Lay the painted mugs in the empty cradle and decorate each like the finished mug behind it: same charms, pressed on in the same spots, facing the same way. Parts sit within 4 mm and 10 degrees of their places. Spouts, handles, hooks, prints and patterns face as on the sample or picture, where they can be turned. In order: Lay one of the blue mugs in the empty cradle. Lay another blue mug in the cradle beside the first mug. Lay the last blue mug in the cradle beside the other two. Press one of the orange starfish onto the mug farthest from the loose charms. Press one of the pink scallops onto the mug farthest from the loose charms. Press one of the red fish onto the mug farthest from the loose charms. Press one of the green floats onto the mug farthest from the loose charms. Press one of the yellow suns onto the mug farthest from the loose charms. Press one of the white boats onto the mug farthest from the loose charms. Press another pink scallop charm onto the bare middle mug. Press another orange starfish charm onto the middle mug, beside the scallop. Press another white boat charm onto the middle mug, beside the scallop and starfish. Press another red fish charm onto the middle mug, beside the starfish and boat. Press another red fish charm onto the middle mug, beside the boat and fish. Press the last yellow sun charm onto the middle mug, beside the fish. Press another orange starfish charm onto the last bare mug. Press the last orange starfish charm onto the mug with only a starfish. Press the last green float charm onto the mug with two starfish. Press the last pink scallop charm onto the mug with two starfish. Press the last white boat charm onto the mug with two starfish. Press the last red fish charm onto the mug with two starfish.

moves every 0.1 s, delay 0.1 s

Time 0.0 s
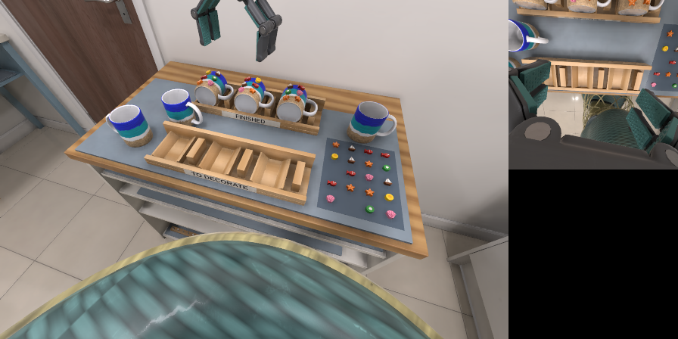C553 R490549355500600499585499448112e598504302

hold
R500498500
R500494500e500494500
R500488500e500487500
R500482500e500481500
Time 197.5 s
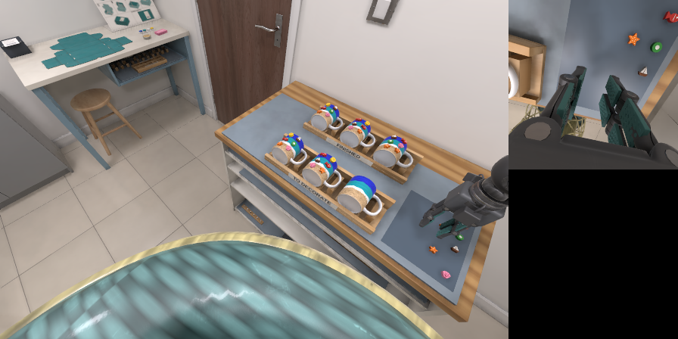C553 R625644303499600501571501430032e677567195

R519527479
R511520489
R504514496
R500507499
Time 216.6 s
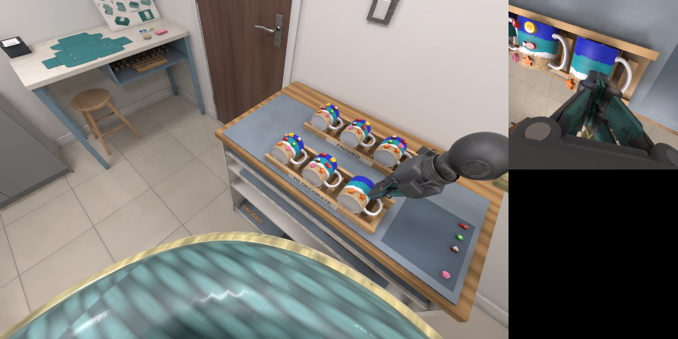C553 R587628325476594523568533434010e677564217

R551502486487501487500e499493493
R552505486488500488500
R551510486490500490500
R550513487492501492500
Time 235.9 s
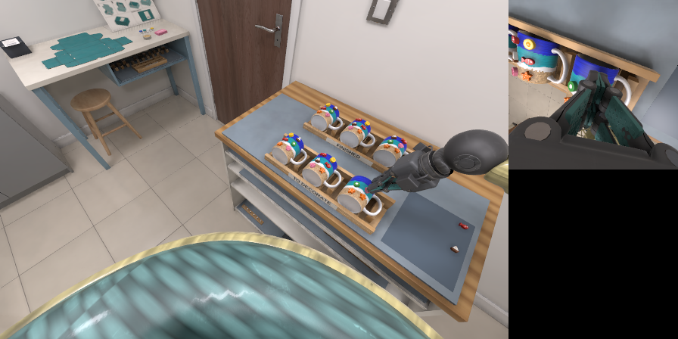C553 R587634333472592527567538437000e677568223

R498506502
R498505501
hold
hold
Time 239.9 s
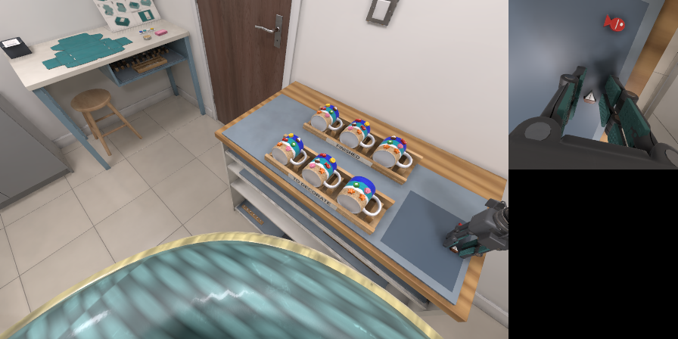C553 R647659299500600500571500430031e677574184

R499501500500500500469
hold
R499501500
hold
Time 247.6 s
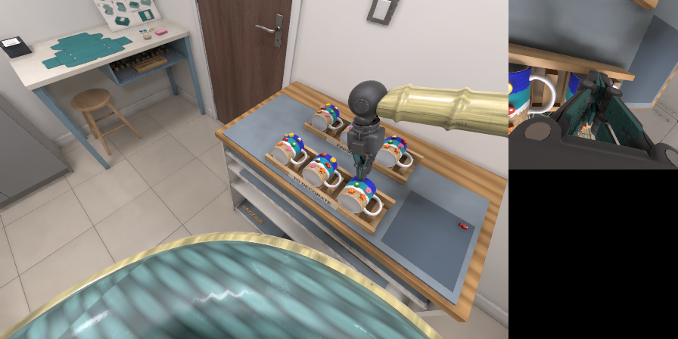C553 R583635347527592473566462435000e651549281

R503481501502500502500
R513477498504500503500
R530485490506500506500e526500459
R543495483508500508500e536510442
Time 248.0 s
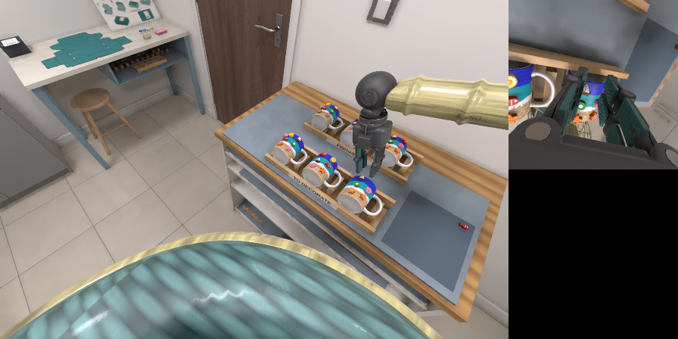C553 R587627347524594477567467434034e657546272

R550500479509500509500e538515432
R550500479509500509500e533516431
R548501480508500508500e527515433
R548503480508500508500e522516433
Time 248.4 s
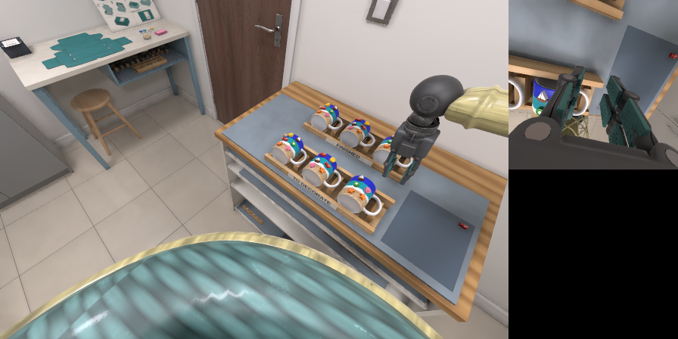C553 R607627338511599489570485431034e671553243

R549507480507500507500e517519438
R549511480505500505500e513519444
R547516481503500503500e509518452
R545519481502500502500
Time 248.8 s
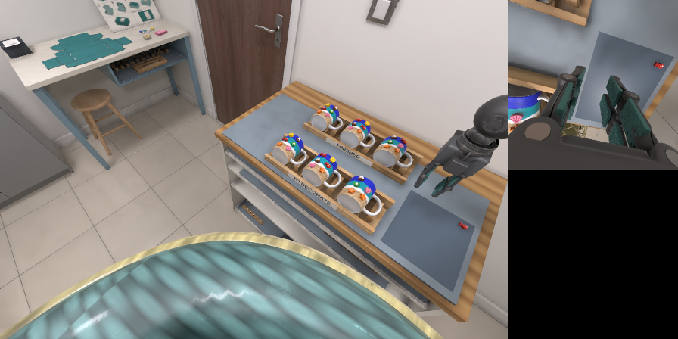C553 R629631330501600499571498430034e677561218

R544523481
R544525482
R543526482
R542525483
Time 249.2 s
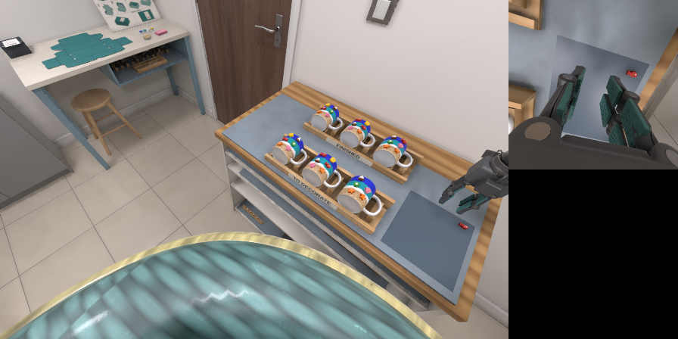C553 R648641322499600500571500430034e678566204

R536524484
R529522488e500511485
R517518493e500509492
R506513497e500505498
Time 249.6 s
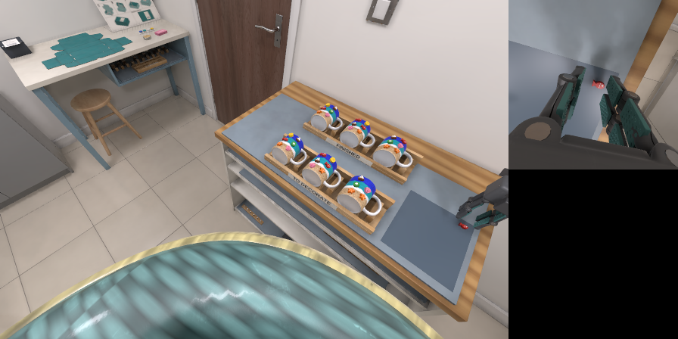C553 R663651316499600500571500430034e678570198

R500506500e500502501
hold
hold
hold
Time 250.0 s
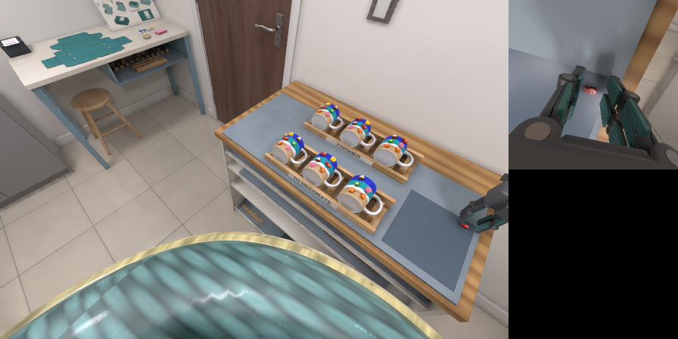C553 R664653315500600500571500430034e678570198

hold
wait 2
R498499501
hold
hold
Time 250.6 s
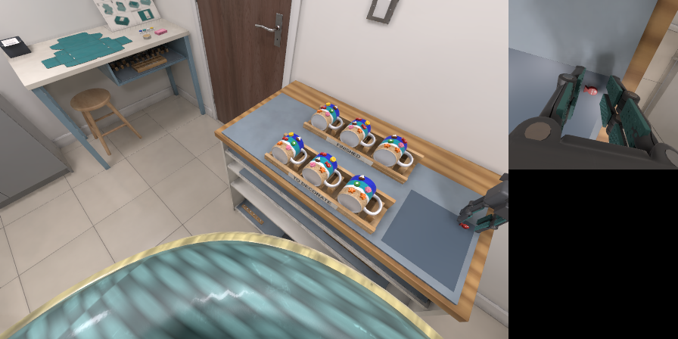C553 R663653315500600500571500430034e678570198

hold
R500504500
R500509500
R500512500
R500510500500500500466
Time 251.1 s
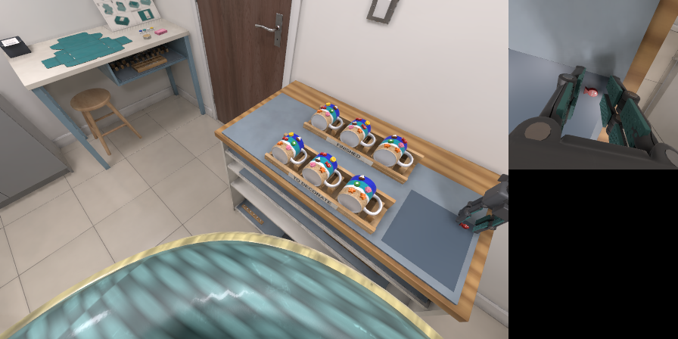C553 R663656315500600500571500430034e678571199

R500506500
hold
hold
R500501500
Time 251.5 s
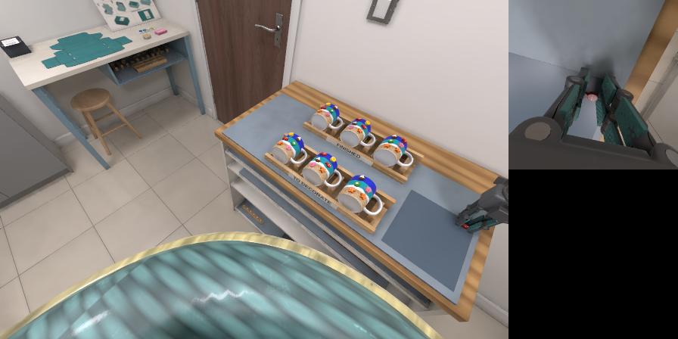C553 R663658315500600499571500430021e678571199

R500496500
R498490501
R490482503
R480475505
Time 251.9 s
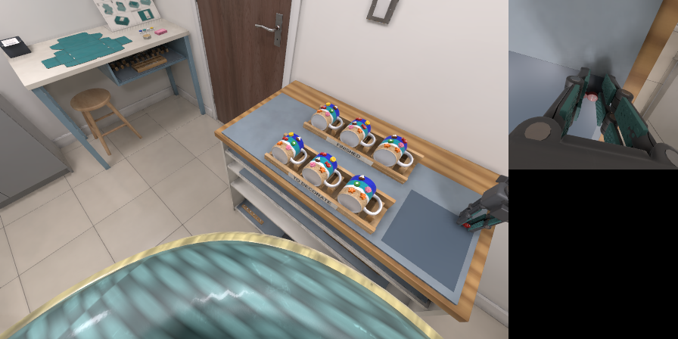C553 R662654316500600500571500430021e678570199

R468473509
R460473512e500491517
R456473513e500491520
R455473513e500490521
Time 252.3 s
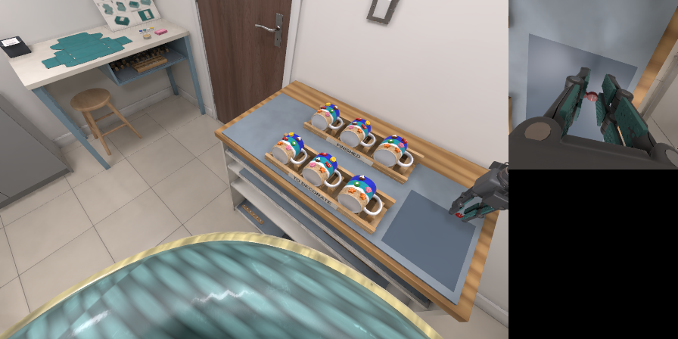C553 R646642320500600500571500430021e678566205

R454474513501500501500
R454475513502500502500
R452478514504500504500
R451482515506500507500
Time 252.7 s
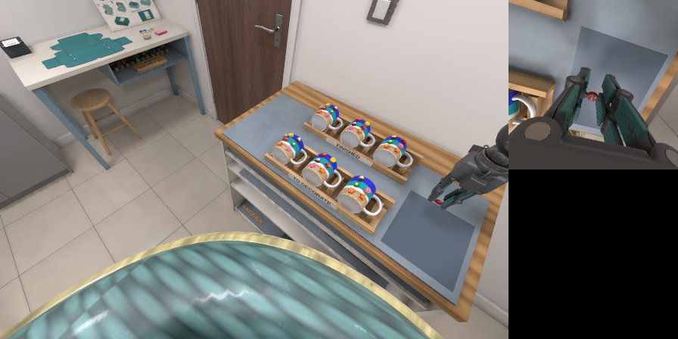C553 R627632326498600503571503430021e677561214

R449488515509499511500e500504509
R449493515513499514500
R450498515516500516500
R452501515517500517500
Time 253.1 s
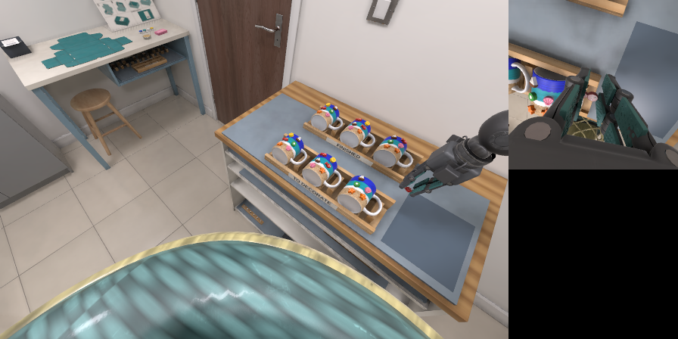C553 R605629332481596520569527433021e677563217

R462509514513500513500
R476515511508500508500
R488514508
R495510504501500502500
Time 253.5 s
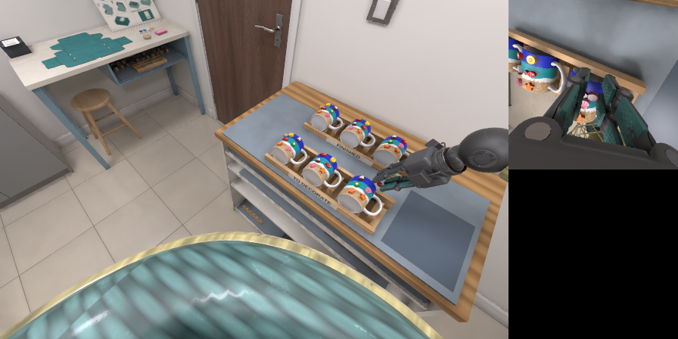C553 R593633337469590531564544437021e678568218

R498505502
hold
hold
R500500500
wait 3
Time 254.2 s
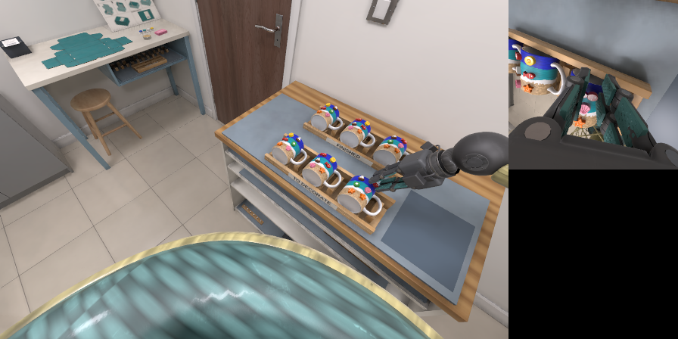C553 R592635337468589531564545437021e678569219

R498502502e501505501
R497503503
R497505503
R498504502500501500500
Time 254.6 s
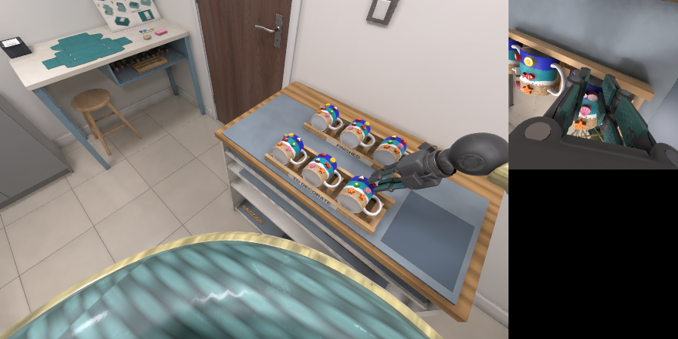C553 R592636338468589531564545437021e678571220

R498502501
hold
hold
R500500500
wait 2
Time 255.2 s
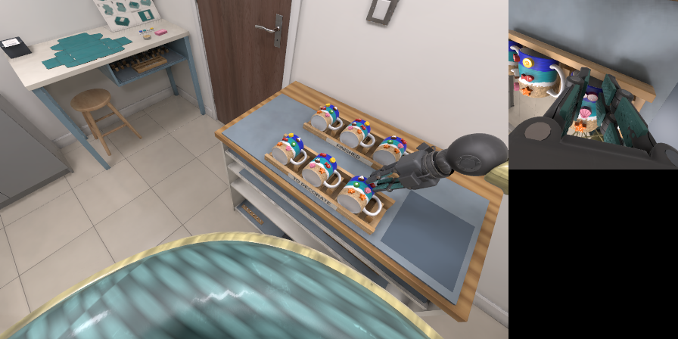C553 R592637339468589532563545437021e678571221

hold
R499500500500500500510
R499500500500500500505
hold
hold
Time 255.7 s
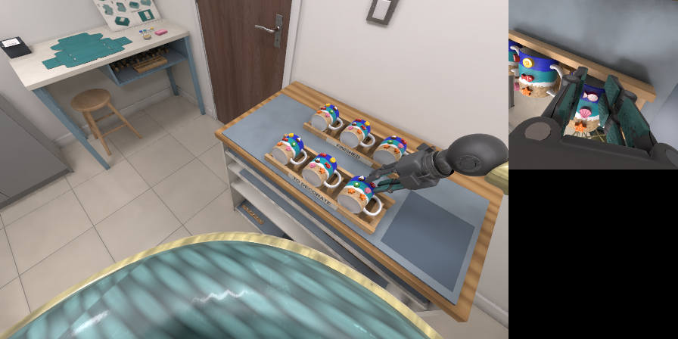C553 R592637338468589532563545437026e678571221

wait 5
R500500500
hold
hold
R501495499
R502490497
R502491497
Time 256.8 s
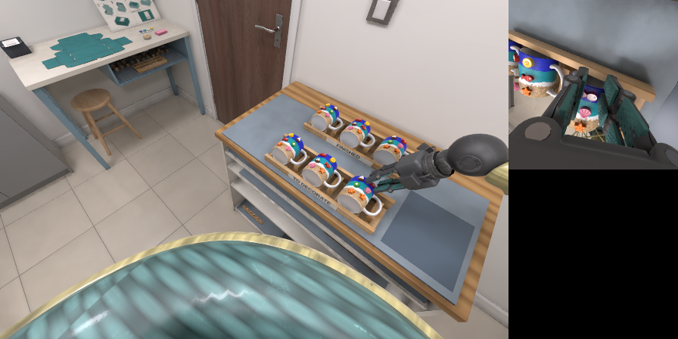C553 R592636338468589532563545437026e678570219

R500496499499500499474
R499499501497500497500
R497499502495500495500
R497502503496500496500
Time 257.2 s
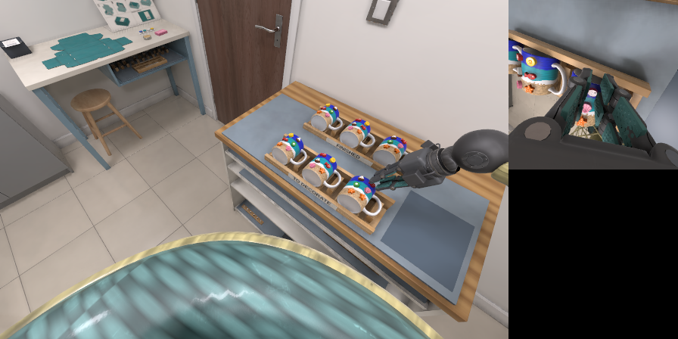C553 R592634338470591529564542436000e677568222

R497506503
R498508502
R498506501
R498505501
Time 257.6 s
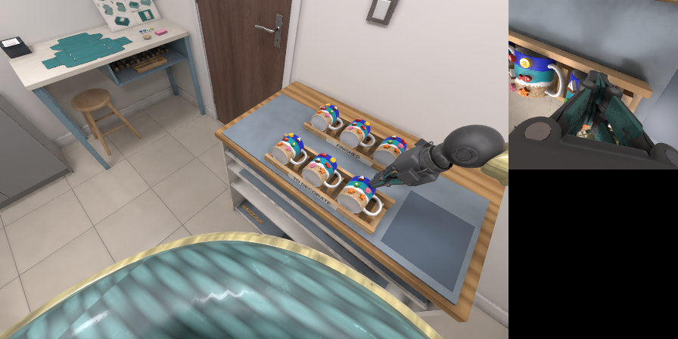C553 R591635339473592527565538435000e677568225

hold
hold
R500499499
R502491497
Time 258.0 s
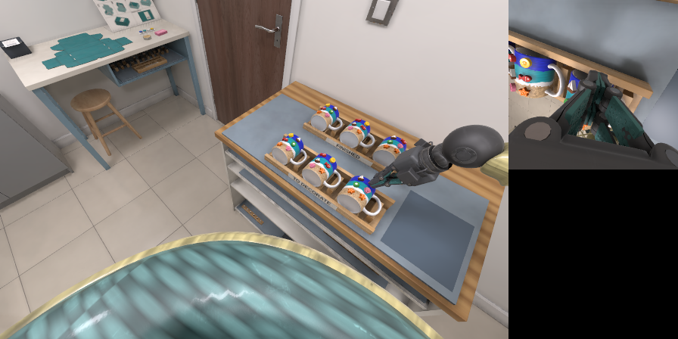C553 R591635339473592527565538435000e677568225

R502479497499500499500
R499470499496501498540
R490467509491501496540e492477531
R480467520487502493540e485470555
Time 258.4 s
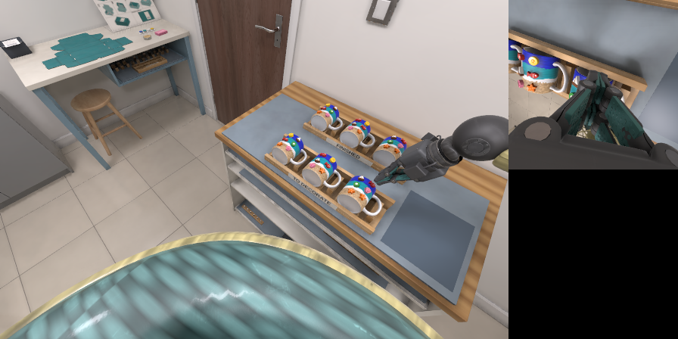C553 R592626338475594524565534433012e675561229

R474467526484502491540e477464569
R472466526483503490540
R472466525484503490540
R473467525484502490521
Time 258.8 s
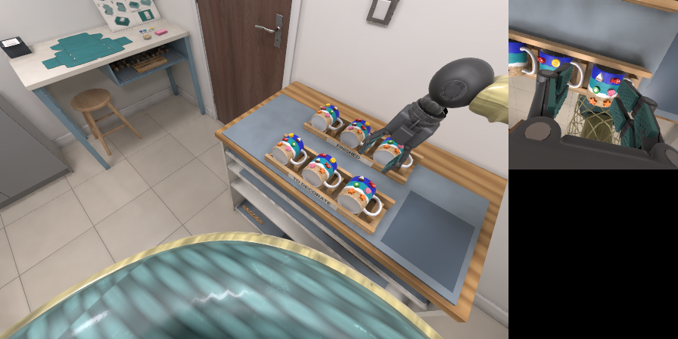C553 R581612348488599502566509425090e664545257

R473468524484502491500
R474468524485503491500
R477471521488502491500
R482477517490501492500
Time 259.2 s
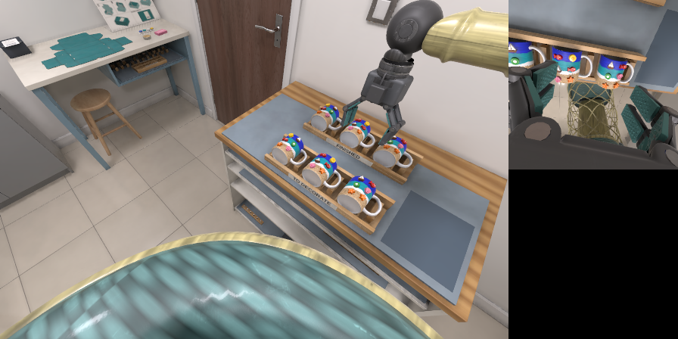C553 R570598359501598479562483424100e646532280

R488485511493501495500
R493491506496501497500
R497496502
hold
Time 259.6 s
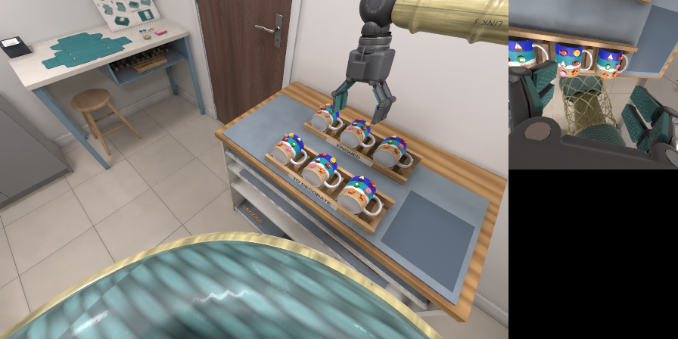C553 R565592363508595470560472425100e638528287

hold
hold
hold
hold
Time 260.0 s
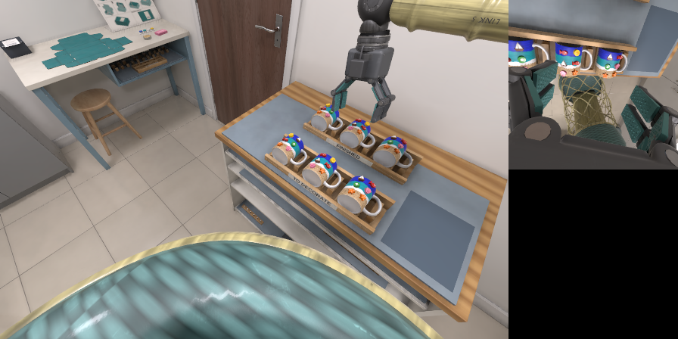C553 R565592363508595470560472425100e638528287

hold
hold
hold
hold
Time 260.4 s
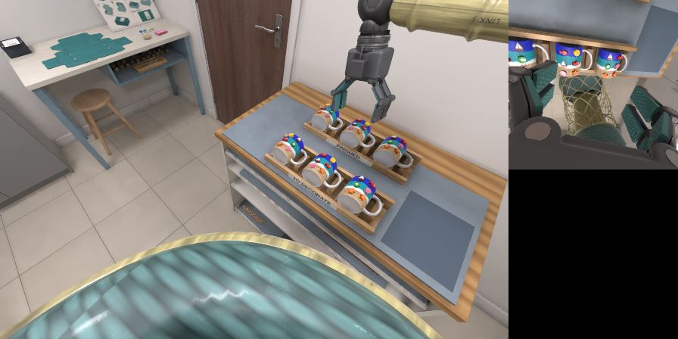C553 R565592363508595471560472425100e638528287

hold
hold
hold
hold
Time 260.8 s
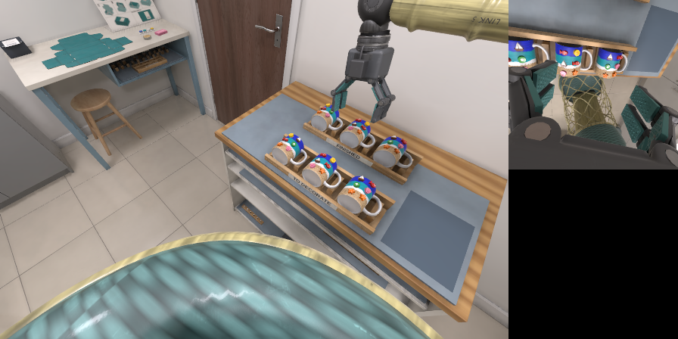C553 R565592363508595471560472425100e638528287

done
